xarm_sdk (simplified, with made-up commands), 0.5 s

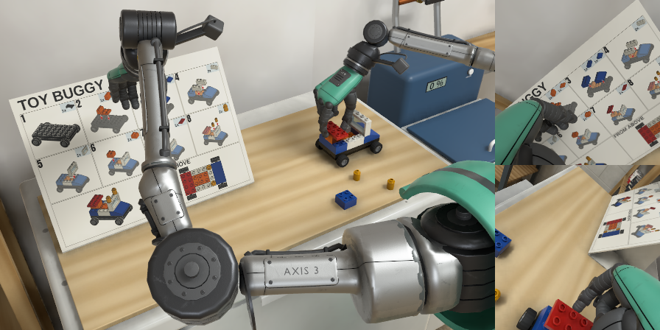R 586 -11 91, 0 0 -100, -3 100 0, 21, tips 15 22 124, 15 71 125, 7 45 62, -10 42 56, -22 42 51. L 541 407 284, 0 0 -100, -100 0 0, 96, tips 15 12 123, 21 -106 124, 4 -106 125, -13 -107 122, -28 -104 102. Base. Camera -209 610 759, 71 -36 -61, -47 -88 -3
right.set_servo_cartesian([585.6, -11.5, 90.6, -179.9, 0.0, -178.3])
right.set_gripper_position(186)
right.move_thumb(15.2, 22.1, 124.1)
right.move_index(15.4, 71.1, 125.5)
right.move_middle(6.6, 45.2, 62.2)
right.move_ring(-9.8, 42.1, 55.9)
right.move_little(-21.8, 41.9, 50.8)
left.set_servo_cartesian([541.5, 407.1, 283.6, 180.0, -0.1, -90.1])
left.set_gripper_position(850)
left.move_thumb(15.1, 12.0, 123.1)
left.move_index(21.1, -105.7, 124.2)
left.move_middle(4.0, -106.2, 125.3)
left.move_ring(-12.5, -106.9, 121.5)
left.move_little(-28.1, -104.4, 102.2)
base.move(0.0, 0.0, 0.0)

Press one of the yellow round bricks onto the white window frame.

right.set_servo_cartesian([585.6, -11.4, 90.7, -179.9, 0.0, -178.3])
right.set_gripper_position(227)
right.move_thumb(15.2, 18.4, 124.1)
right.move_index(15.4, 74.8, 125.5)
right.move_middle(6.6, 43.2, 73.0)
right.move_ring(-9.7, 40.1, 63.6)
right.move_little(-21.5, 39.9, 58.1)
left.set_servo_cartesian([541.5, 407.0, 283.6, 180.0, -0.1, -90.1])
base.move(0.1, 0.0, 0.0)
